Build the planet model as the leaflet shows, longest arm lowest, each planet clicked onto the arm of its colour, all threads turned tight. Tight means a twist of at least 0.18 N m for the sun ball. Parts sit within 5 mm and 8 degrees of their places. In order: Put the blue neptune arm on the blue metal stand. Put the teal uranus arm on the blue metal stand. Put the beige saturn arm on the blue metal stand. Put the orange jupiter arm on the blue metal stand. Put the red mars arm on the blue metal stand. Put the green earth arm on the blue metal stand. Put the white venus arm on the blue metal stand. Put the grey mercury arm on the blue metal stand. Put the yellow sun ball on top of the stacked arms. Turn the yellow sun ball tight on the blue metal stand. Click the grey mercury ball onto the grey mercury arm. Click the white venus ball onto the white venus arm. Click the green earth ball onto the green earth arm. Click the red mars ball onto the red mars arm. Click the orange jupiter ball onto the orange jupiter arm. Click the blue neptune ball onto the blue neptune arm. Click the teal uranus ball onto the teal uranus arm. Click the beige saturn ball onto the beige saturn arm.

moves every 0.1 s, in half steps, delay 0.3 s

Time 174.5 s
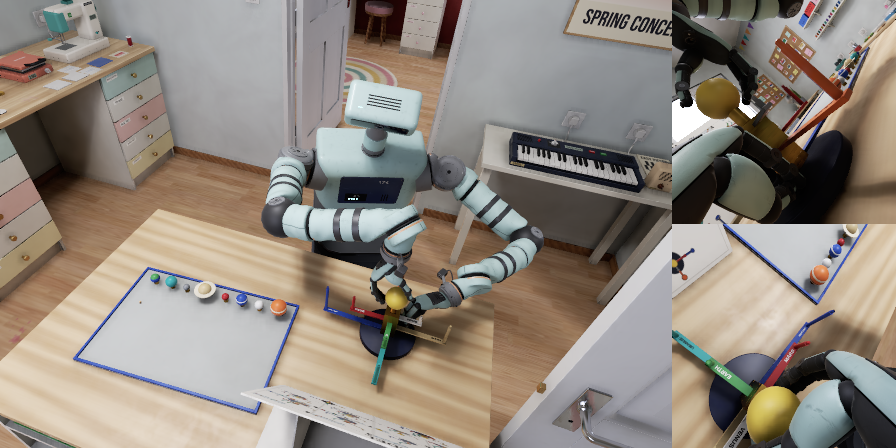C543 R546687391553581476426558534057t513504605i520574606m505574606e479659424 L558718397450583476575555536000t513459599i522459605m504460603e654703460

hold
R498500500500502500500t500503500i500498500m500497500
R498500500500504500500t500505500i500496500m500495500
R498500500500508500500
R498498500500512500500t500505500i500496500m500495500
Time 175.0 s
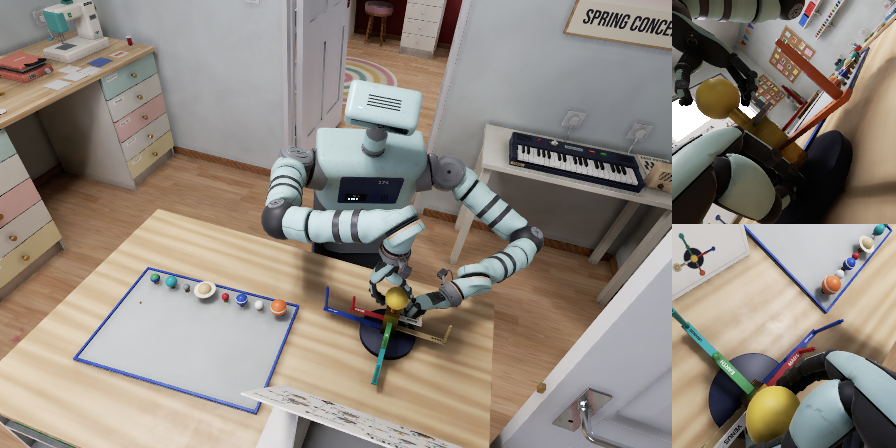C543 R546687391555581481423558527057t513504605i520574606m505574606e479660424 L558718397450583476575555536000t513459599i522459605m504460603e654703460

R500498500500520500500t499500500i500495500m500495500
R500498502500534500500t500499500m500494500
R501498504500554500500i500495500m500499500
R503498506500572500500t500501500i500499500m500498499
R507498505500588500500t500506500i499498500m500497499
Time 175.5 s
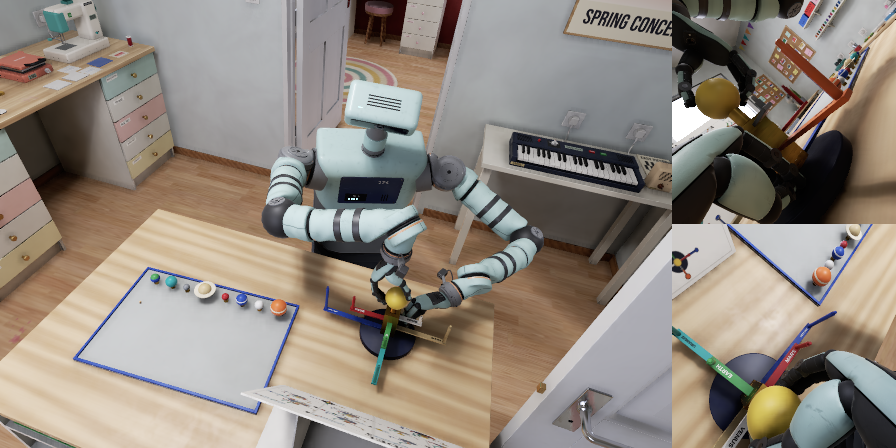C543 R546687391551582473427558537047t513508605i520568606m505568606e479659424 L558718397450583476575555536000t513459599i522459605m504460603e654703460

R509498505500600500500t500510499i499496499m500494498 Lt496504501
R509498503500604498500t501511499i499494499m500493498
R510498500500604498500
R510498498500604500500t500509499
R509498494500604500500m499492499
